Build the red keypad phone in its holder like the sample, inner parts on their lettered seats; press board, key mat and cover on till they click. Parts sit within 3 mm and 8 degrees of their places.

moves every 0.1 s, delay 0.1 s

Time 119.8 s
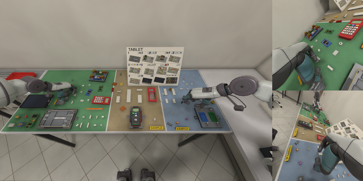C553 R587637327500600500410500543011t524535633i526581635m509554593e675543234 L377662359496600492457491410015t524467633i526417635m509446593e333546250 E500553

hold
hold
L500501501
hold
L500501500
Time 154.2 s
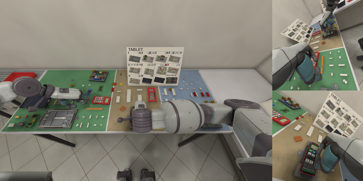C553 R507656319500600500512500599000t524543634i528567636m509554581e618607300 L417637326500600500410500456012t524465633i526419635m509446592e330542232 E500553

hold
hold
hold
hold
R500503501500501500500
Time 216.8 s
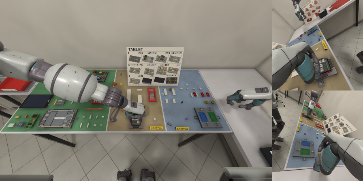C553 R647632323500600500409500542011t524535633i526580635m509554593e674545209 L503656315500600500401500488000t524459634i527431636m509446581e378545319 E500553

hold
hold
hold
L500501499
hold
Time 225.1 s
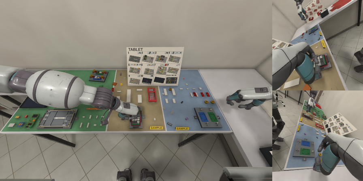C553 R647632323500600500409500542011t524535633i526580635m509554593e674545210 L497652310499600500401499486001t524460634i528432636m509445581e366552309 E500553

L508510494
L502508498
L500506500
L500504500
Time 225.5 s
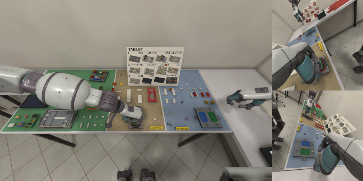C553 R647632323500600500409500542011t524535633i526580635m509554593e674545209 L499655309500600500401500488001t524460634i528432636m509445581e368555310 E500553

hold
hold
hold
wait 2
L498503499
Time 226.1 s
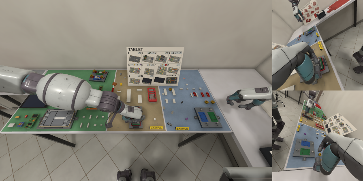C553 R647632323500600500409500542011t524535633i526580635m509554593e674545209 L499656309500600500401500488001t524460634i528432636m509445581e368556310 E500553

L498505499
L498505499
L499503500
hold
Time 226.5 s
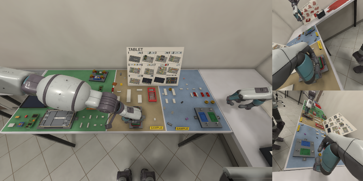C553 R647632323500600500409500542011t524535633i526580635m509554593e674545209 L498657308500600500401500488001t524460634i528432636m509445581e368557309 E500553

hold
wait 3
L501501500
L502501500500501500500
hold
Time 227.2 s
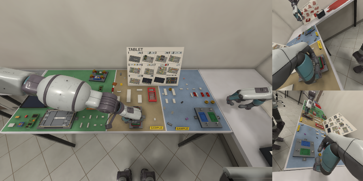C553 R647632323500600500409500543011t524535633i526580635m509554593e674545209 L499658308500600500401500488001t524460634i528432636m509445581e368557310 E500553

hold
hold
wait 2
L499501500t500498499i500503498
L499502501500499500500t500499500i500501500
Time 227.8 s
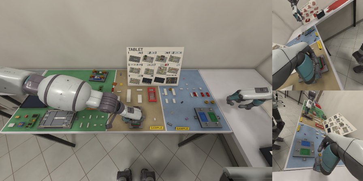C553 R647632323500600500409500542011t524535633i526580635m509554593e674545209 L499658308500600500401500489002t524460634i528432636m509445581e368557310 E500553

L500501501t500501500i500499500
L501498500t500501500
L502491500t500502500i500498500
L506486501t500503500i499493500m500501505
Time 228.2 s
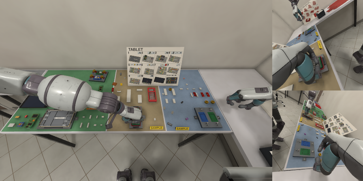C553 R647632323500600500409500542011t524535633i526580635m509554593e674545209 L499658308500600500401500488003t524461634i528431636m509445581e368557310 E500553

L522484507t500506499i498489499m500500507
L538487511t500508500i498488499m500501509e534499529
L551493515m500500507e546505536
L556498517t500502500e551509534
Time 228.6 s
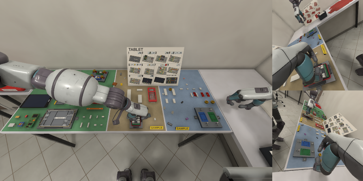C553 R647632323500600500409500543011t524535633i526580635m509554593e675545210 L510652312500600500401500488015t524468633i526419635m509446589e375555316 E500553

L551500515500499500500t500499500i500498500e547511528
L542500513t500498500i500499500m500500501e539509520
L529503508t500498500e527509513
L519503506
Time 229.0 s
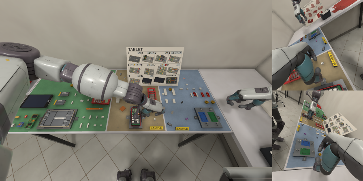C553 R647632323500600500409500542011t524535633i526580635m509554593e674545209 L529652317499600499401499487016t524468634i526417635m509446592e394559328 E500553

L510505503
L506505502
L502504501
L500503500
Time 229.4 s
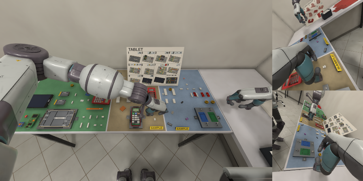C553 R647632323500600500409500542011t524535633i526580635m509554593e674545209 L534654319500600500401500487016t524467633i526417635m509446593e400561331 E500553

L499502500
hold
hold
hold
hold
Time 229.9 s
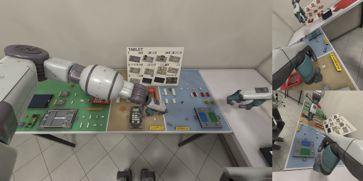C553 R647632323500600500409500542011t524535633i526580635m509554593e674545209 L534654319500600500401500487016t524467633i526417635m509446593e400562330 E500553

L501505496500501500500t500497500i500504500
L501511492500502500500t500496500i500505500
L500516491500503500500t500496500i501505500
L500517493t500497500i501505500
L500516495500501500500i501505500
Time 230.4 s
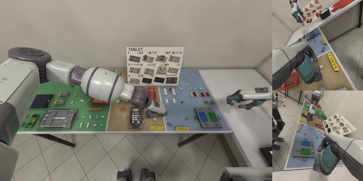C553 R647632323500600500409500542011t524535633i526580635m509554593e674545209 L534659316500600500400500490009t524463634i526422635m509446593e401566330 E500553

L500513497t500498500i500505500
L500509499t500498500i500505500
L500506499t500496500i500505500
Lt500496500i501505500
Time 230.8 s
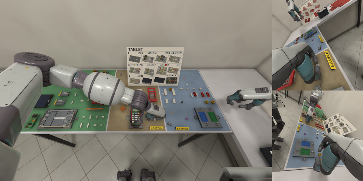C553 R647632323500600500409500542011t524535633i526580635m509554593e674545209 L534664315500600500400500491004t524461634i527428636m509446593e401570329 E500553

Lt500495500i501505500
Lt500495500i501505500
Lt500499500i500501500
Lt500498498i500502498m500500499
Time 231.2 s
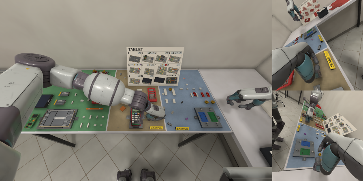C553 R647632323500600500409500542011t524535633i526580635m509554593e674545209 L534664315500600500400500491000t524457634i528432637m509446593e401570329 E500553

Lt501497497i501504497m500500496
hold
Lt501495498i501505498m500500496
L500498500m500500496
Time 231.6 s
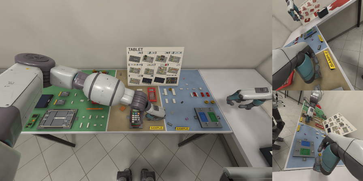C553 R647632323500600500409500542011t524535633i526580635m509554593e674545209 L534664315500600500400500490000t524457633i528432636m509446589e401570329 E500553

L500491500m500500496
L499481500500502500500e500480505
L494470499500509500500m500500496e502455511
L489465497500517500500e505433514
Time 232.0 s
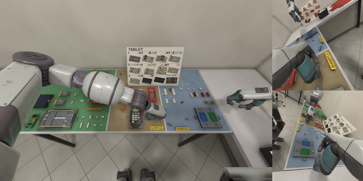C553 R647632323500600500409500542011t524535633i526580635m509554593e674545209 L533659315500600500400500493000t524457633i528432636m509446585e401561331 E500553

L486475496500521500500e511431513
L486490496499521501500m500499498e519439512
L486499497499520501500e524447510
L487499498499519501500e518462506
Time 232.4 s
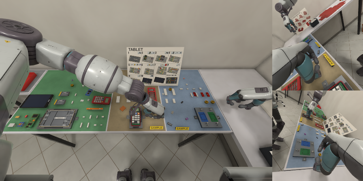C553 R647632323500600500409500542011t524535633i526580635m509554593e674545210 L528651313500600501402500521000t524457633i528432636m509445581e407536336 E500553

L486499498499520501500e498494499
L484501496499523501500e478531492
L481501495499525500500e470549488
L479500496499527500500e475547487
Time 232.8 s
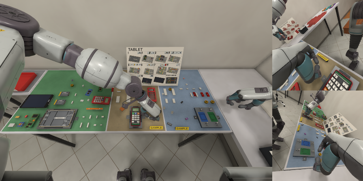C553 R647632323500600500409500542011t524535633i526580635m509554593e674546210 L522651312500600501411499546000t524457633i528432636m509445580e404538335 E500553

L475501494500533500500e487534492
L472500494500540501500e500517498
L473501493500541501500e509507503
L475501494500538501500e514501506
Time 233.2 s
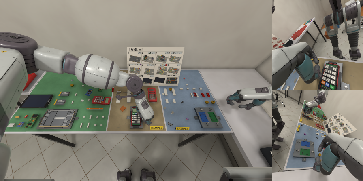C553 R647632323500600500409500542011t524535633i526580635m509554593e675545209 L511650309501600500448500586000t524457633i528432636m509445580e398552331 E500553

L479506495500530502500e514500507
L484509497500522502500e513502506
L491510499500513502500e510502504
L496509500
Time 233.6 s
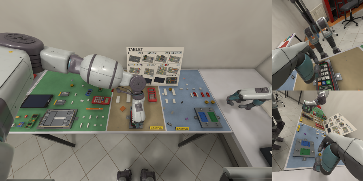C553 R647632323500600500409500542011t524535633i526580635m509554593e674545209 L503653307501600500485500599000t524457633i528432636m509445580e402553333 E500553

L499507500
L500505500
hold
hold
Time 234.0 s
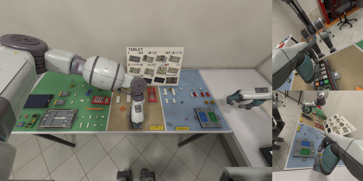C553 R647632323500600500409500542011t524535633i526580635m509554593e674545209 L503655307500600500487500599000t524457633i528432636m509445580e403554333 E500553

hold
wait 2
L499504500500501500500
L499507501500502500500t501496499i501505497
L499507501
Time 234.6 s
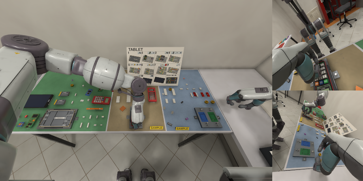C553 R647632323500600500409500542011t524535633i526580635m509554593e674546209 L502657308500600500488500599000t524457634i528432636m509445580e403555333 E500553

L500504500
hold
hold
hold
hold
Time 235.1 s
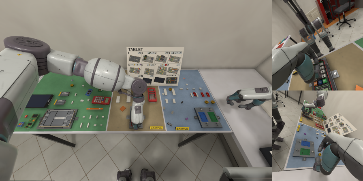C553 R647632323500600500409500542011t524535633i526580635m509554593e674545209 L502658307500600500489500599000t524457634i528433636m509445580e404556333 E500553

hold
L499499501
L499498501
hold
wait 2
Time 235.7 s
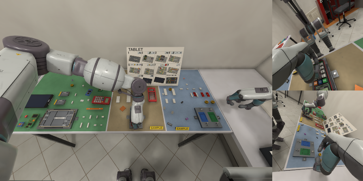C553 R647632323500600500409500542011t524535633i526580635m509554593e674545209 L502657308500600500489500599000t524458634i528433636m509445580e403556333 E500553

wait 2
L500501500t500498499i500502498
Lt501500500i500501500
Lt500501500i500499500
L500499501t500501500
L501492503500498500500t500502500i500498500
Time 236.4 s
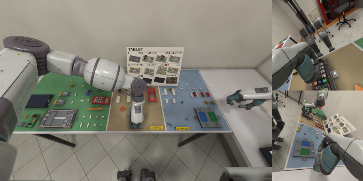C553 R647632323500600500409500542011t524535633i526580635m509554593e674545209 L502657308500600500489500599000t525458634i528432636m509445580e403556333 E500553

L504486508500495500500t500504500i499493500m500501505
L511485521500485500500t500506499i499490499m500500507e494491499
L520488536500474499500t500509500i498489499m500500508e494494498
L526492548500466499500t500510501i498489500m500500507e494497498
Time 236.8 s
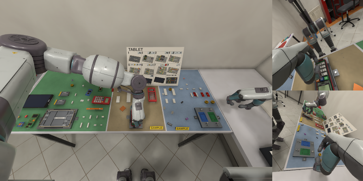C553 R647632323500600500409500542011t524535633i526580635m509554593e674545210 L504653312500600500479500598006t525462634i527426636m509445585e402553333 E500553

L528496554500462500500t500511501i498489500e496500498
L529498556500460500500t499509501i498490500m500500503e499500499
L529497556501460499500t500505499e501497501
L529498555501460499500t500501499m500500501e505493503
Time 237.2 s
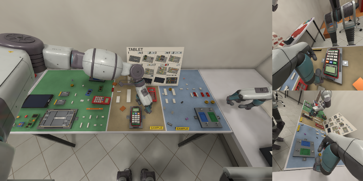C553 R647632323500600500409500542011t524535633i526580635m509554593e674546209 L515651333499600499433500574025t524474635i525412635m509445592e401553332 E500553

L529498553501461499500t500499499i500499500e510488506
L527497550502464499500e514482507
L523498543502469499500e517480508
L518498532502477499500e516481507
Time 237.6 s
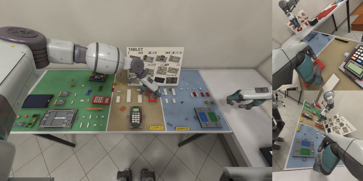C553 R647632323500600500409500542011t524535633i526580635m509554593e674545209 L527650355499600499404499528027t524475634i525409635m509445593e406548335 E500553

L512499522501484499500e513484505
L507500513501490499500
L504500509501493499500
L503500505501496499500
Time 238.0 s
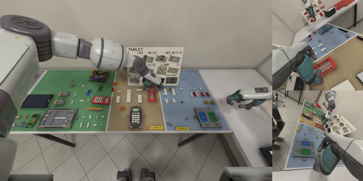C553 R647632323500600500409500542011t524535633i526580635m509554593e674546210 L532649365500600499400500502027t524475634i525409635m509445593e412542338 E500553

L502500503501498500500
hold
hold
hold
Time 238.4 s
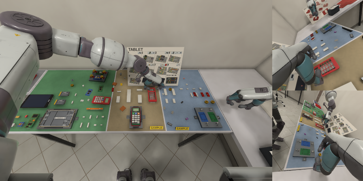C553 R647632323500600500409500542011t524535633i526580635m509554593e674546210 L534649367500600500400500498027t524475634i525409635m509445593e413540338 E500553

hold
L500500501
hold
hold
hold
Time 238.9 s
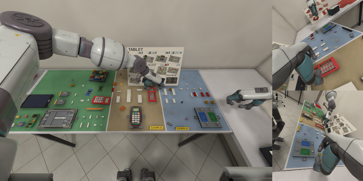C553 R647632323500600500409500542011t524535633i526580635m509554593e674546210 L534649367500600500400500498027t524475634i525409635m509445593e413540338 E500553

L495500492500506500500t500496500i500504500
L490501483500514500500t500495500i501505500
L482503469500525500500t500495500i501505500e479525492
L475502459500534500500i500503500e479526491
L471502451499541500500t500498500i500502500e482523491
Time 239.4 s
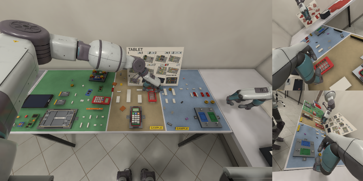C553 R647632323500600500409500543011t524535633i526580635m509554593e674545209 L530650360500600501402500518021t524471634i525413635m509445593e408546336 E500553

L470502448499544500500t500501499i500502499e489518493
L470503446499545501500i500501500e496511497
L470503447499545501500t500501500e502505500
L472503450499542502500t500498500i500502500m500500498e506501502
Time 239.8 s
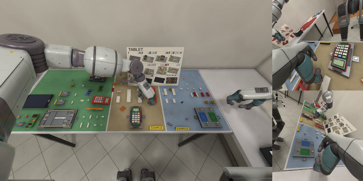C553 R647632323500600500409500542011t524535633i526580635m509554593e674545209 L516651336501600501435500576019t524470633i525416635m509445593e402554333 E500553

L475502456499537502500t500499500i500499500m500500501e508499503
L481504466499529502500t500499500i500499500m500500501e509500504
L487505476499520501500e508500504
L492505486499512501500
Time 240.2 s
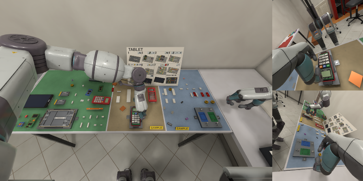C553 R647632323500600500409500542011t524535633i526580635m509554593e674546210 L506652320501600501478499598018t524469633i525415635m509445593e404554334 E500553

L496505493499507501500
L498504497
L499503499
L500502500
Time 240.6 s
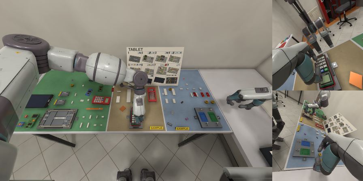C553 R647632323500600500409500542011t524535633i526580635m509554593e674545209 L505654317501600500487500599018t524469633i525415635m509445593e405554334 E500553

hold
hold
hold
hold
L503496506500495500500t500504500i499496500
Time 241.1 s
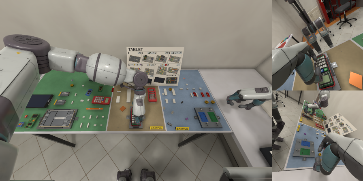C553 R647632323500600500409500542011t524535633i526580635m509554593e674545209 L505654317500600500487500599018t524469633i525415635m509445593e405555334 E500553

L508492514500488500500t500506500i499494500
L516491528500477500500e495497498
L523494540500467500500e495499498
L528497550500459500500i500499500e495500498
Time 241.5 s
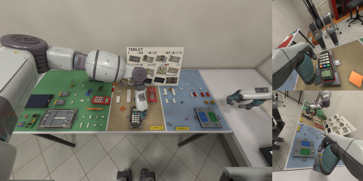C553 R647632323500600500409500542011t524535633i526580635m509554593e674546210 L511651327500600500458500591026t524474633i525409635m509445593e404554333 E500553

L530498552500456499500e497499499
L530497554501455499500e499495500
L530497553501455499500e504490503
L528497550501458499500e509484505
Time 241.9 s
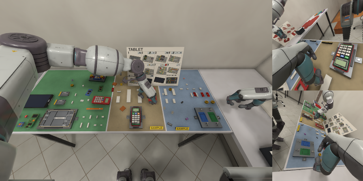C553 R647632323500600500409500542011t524535633i526580635m509554593e674545209 L523650349499600499412499548027t524474633i525409635m509445593e405552334 E500553

L526497544502463499500e513479507
L520497534502472499500e514478507
L514499523501480498500e512481506
L508499515501487498500e509485504
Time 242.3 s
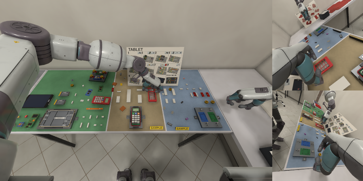C553 R647632323500600500409500542011t524535633i526580635m509554593e674545209 L532649364499600499400500507027t524474633i525409635m509445593e411544337 E500553

L505499509502492499500e507489502
L503500505501495500500e505493501
L502500503
L501500502501499500500
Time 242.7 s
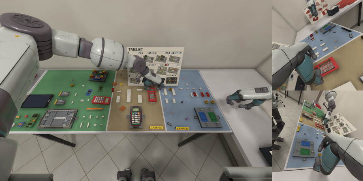C553 R647632324500600500409500542011t524535633i526580635m509554593e674546210 L533649367500600500400500498027t524474633i525409635m509445593e413541338 E500553

hold
hold
hold
hold
L495500493t500497500i500504500
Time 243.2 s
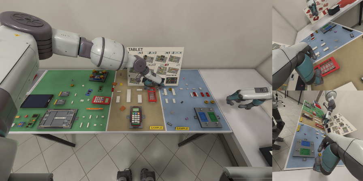C553 R647632323500600500409500542011t524535633i526580635m509554593e674546210 L534649367500600500400500498027t524474633i525409635m509445593e413540338 E500553

L489501485t500495500i501505500
L480501473i501505500e484485495
L473501463t500497500e480478493
L467502455t500502500i500501500e469487488
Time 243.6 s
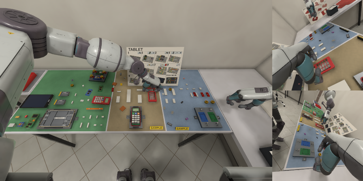C553 R647632323500600500409500542011t524535633i526580635m509554593e674546209 L528650359500600501400500498020t524470633i526414635m509445593e407534335 E500553

L465502450499500500500t500500499i500503499m500500498e457506481
L464503449t500501500i500501500m500501500e450517476
L463502451t500501500m500501500
L464503451t500498500i500502500m500500499
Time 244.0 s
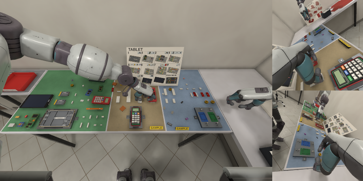C553 R647632323500600500409500542011t524535633i526580635m509554593e674546210 L513650339500600501400500498019t524470633i526416635m509446593e388538327 E500553

L465503451t500499500i500499500m500499500
L470503455i500501500
L474503463t500499500i500498500m500500501
L481503473i500499500
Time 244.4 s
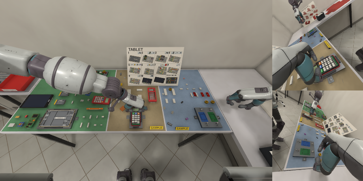C553 R647632323500600500409500543011t524535633i526580635m509554593e674546210 L499651319501600501400501498018t524469633i526416635m509445593e372543315 E500553

L487504482
L493505490
L496505494
L498504498
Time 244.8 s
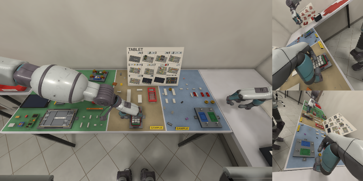C553 R647632323500600500409500543011t524535633i526580635m509554593e675546210 L495653313500600500400500498017t524468633i526415635m509446593e368546311 E500553

L499503500e502499502
L500502500e502499503
Le501500501
hold
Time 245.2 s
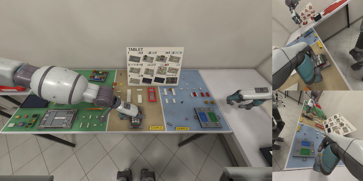C553 R647632323500600500409500543011t524535633i526580635m509554593e674545209 L494654311500600500400500498017t524468633i526415635m509446593e368546311 E500553

hold
hold
hold
hold
